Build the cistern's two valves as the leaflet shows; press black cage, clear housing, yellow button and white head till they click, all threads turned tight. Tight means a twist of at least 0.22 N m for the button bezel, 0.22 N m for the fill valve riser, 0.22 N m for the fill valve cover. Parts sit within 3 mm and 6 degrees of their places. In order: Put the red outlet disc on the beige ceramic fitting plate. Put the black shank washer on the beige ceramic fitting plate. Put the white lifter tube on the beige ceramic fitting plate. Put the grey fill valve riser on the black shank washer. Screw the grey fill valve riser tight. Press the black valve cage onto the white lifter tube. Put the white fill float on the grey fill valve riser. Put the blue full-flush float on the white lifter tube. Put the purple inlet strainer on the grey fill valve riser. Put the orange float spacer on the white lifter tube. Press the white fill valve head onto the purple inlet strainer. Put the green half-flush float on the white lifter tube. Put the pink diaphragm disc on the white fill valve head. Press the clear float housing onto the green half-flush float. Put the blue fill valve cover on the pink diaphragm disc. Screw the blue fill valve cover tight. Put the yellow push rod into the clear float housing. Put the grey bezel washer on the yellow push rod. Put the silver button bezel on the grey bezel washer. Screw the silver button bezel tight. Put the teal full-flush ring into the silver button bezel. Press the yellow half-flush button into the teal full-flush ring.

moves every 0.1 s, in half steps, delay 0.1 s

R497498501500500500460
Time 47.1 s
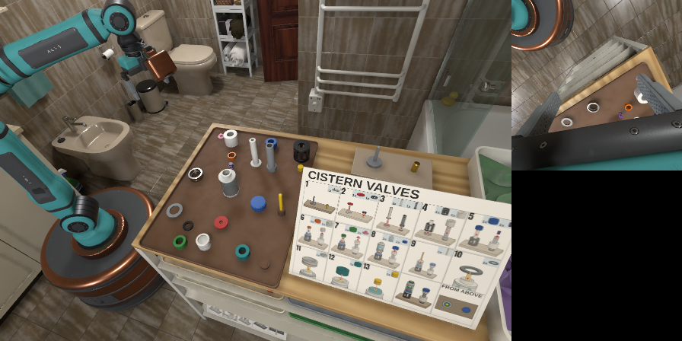C548 R398618456500600500567500574110

R499496495501498498460
R503494483499498497462
R509492461497494493500
R518488439496490491500
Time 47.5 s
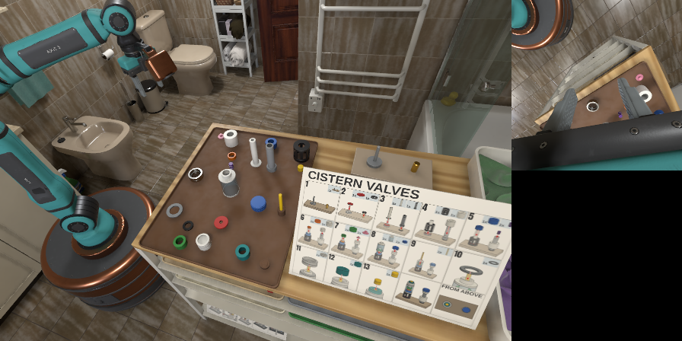C548 R399617455501600500566500575060

R526486413495484485500
R532482391494482483500
R538480378493480480500
R539480372493478480500
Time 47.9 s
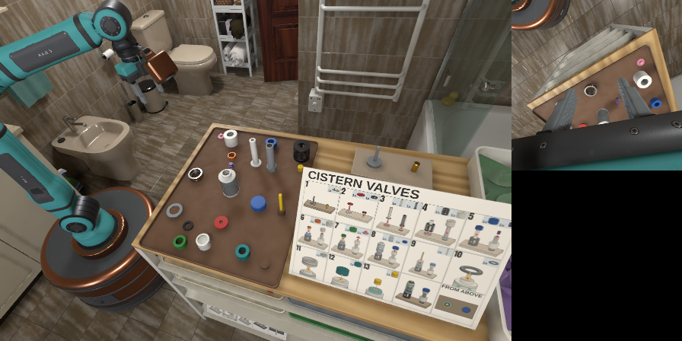C548 R405615437510599498558496582060

R541480369493478477500
R541480369493478477500
R543478370493478477500
R542478371492478479500
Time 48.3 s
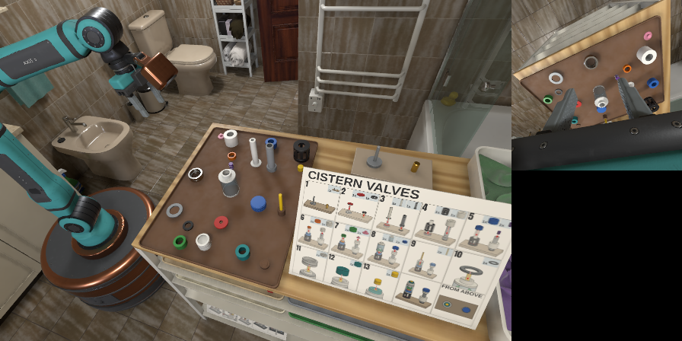C548 R413612415523597497546492589060

R542478371492478479500
R542478371490478478500
R540478370491480476500
R540478370493480477500
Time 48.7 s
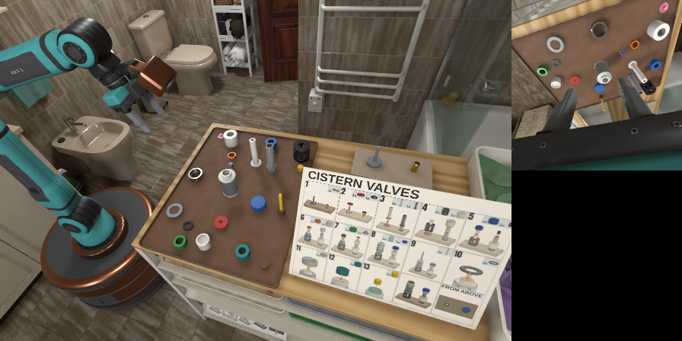C548 R421608394535594497533491594060

R540478370493478477500
R542478371492478479500
R542478371492478479500
R541478373492480479500
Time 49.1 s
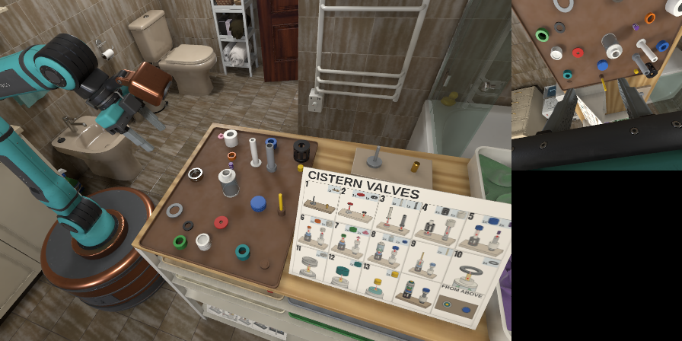C548 R428606375545589499521491597060

R542478371493478477500
R541476373493478477500
R540476375492478479500
R538478378492480479500
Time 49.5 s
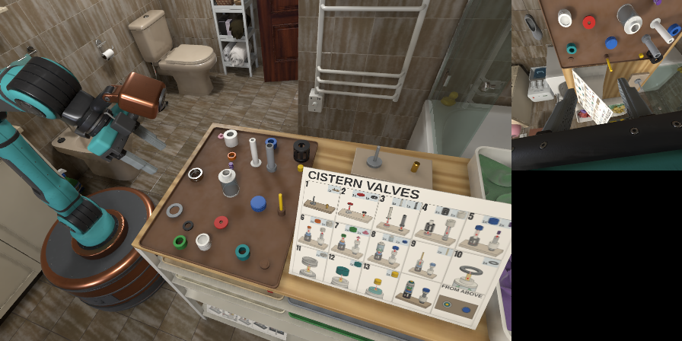C548 R436601350557582503505494600060

R535480391492482481500
R529482405496484484500
R522484429496488488500
R513490452498492492500
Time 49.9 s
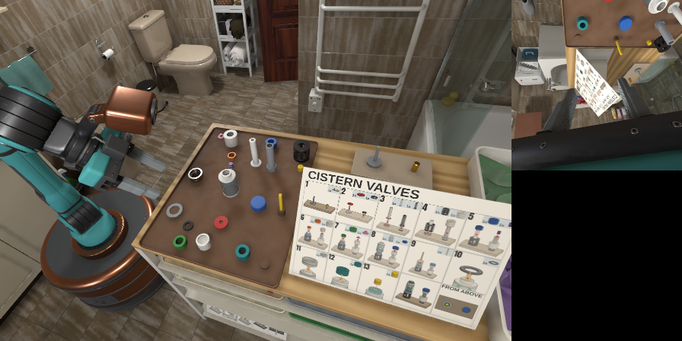C548 R442599333564576506494497600060

R506492474499496495500
hold
hold
hold
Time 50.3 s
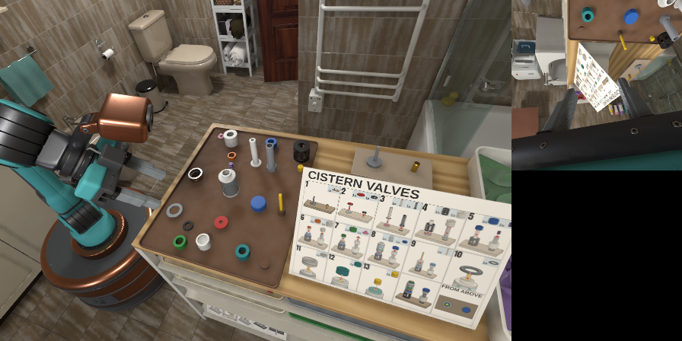C548 R443598330566575507492497600060

hold
hold
hold
R496496502
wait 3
R498498503
R500506507499502502500
R504518516499502506500
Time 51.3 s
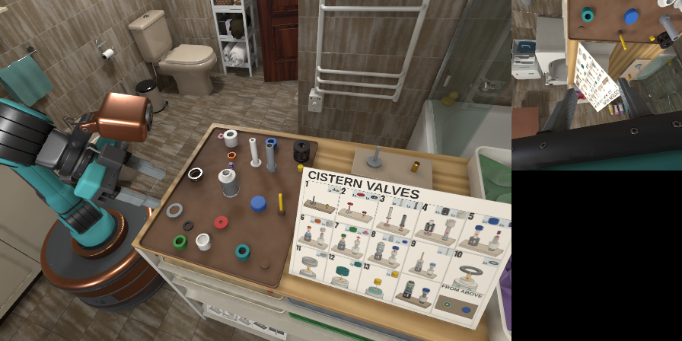C548 R443598330566575507492497600060

R510540529500504512500
R519562542500506519500
R525586555501510526500
R529600564502512532500
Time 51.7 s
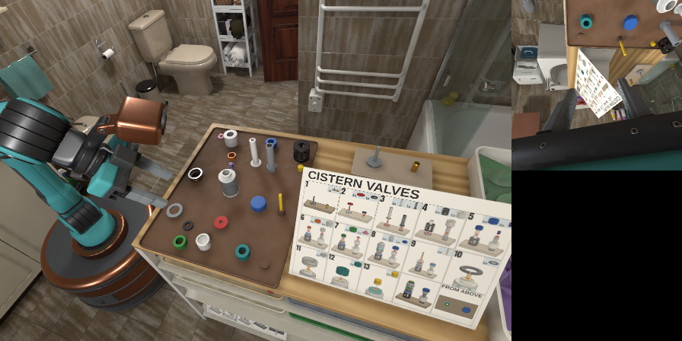C548 R446606335560580505495497600060

R529610569503512534500
R527612568503512534500
R524614561501512533500
R522612557501512533500
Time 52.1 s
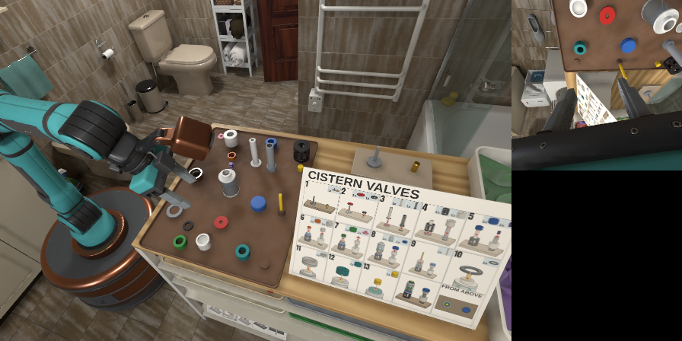C548 R451625346544590502503496600060

R517610550500512535500
R513610545502512536500
R509610536502512536500
R504608528503512534500
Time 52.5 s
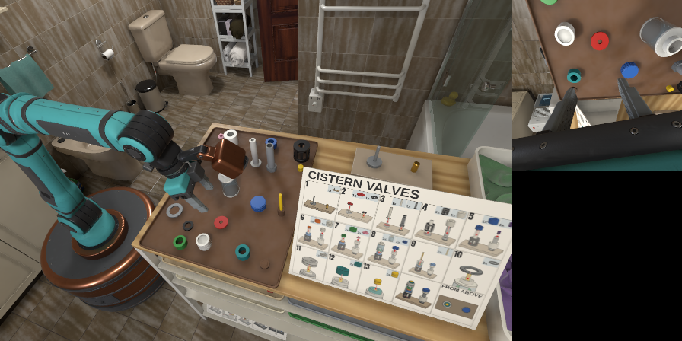C548 R454644355525597500511497599060

R499604521502512532500
R496596514501510529500
R496582507502508524500
R495566504501506517500
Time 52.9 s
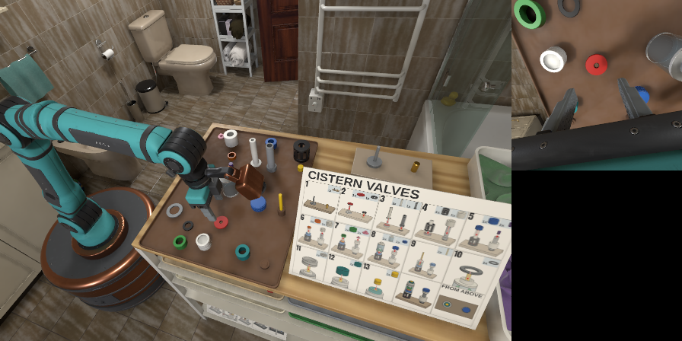C548 R455660358508600500518499598060

R496544500501504510500
R496528500
hold
hold
